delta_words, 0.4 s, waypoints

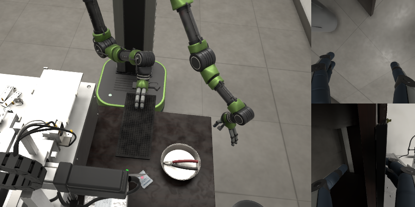R -10 1024 749, -7 26 -96, -2 -97 -26, 76, tips 0 -46 145, 12 47 146, -12 47 147. L 462 1299 802, 6 99 -9, -59 11 80, 126, tips 0 75 145, 12 -74 147, -12 -74 147. Camera 1740, 5 79 61, 100 -6 0

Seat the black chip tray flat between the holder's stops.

R right 1 up 12 away 11 tipnear 2 close 27t500518498i500486499m500487499 L right 0
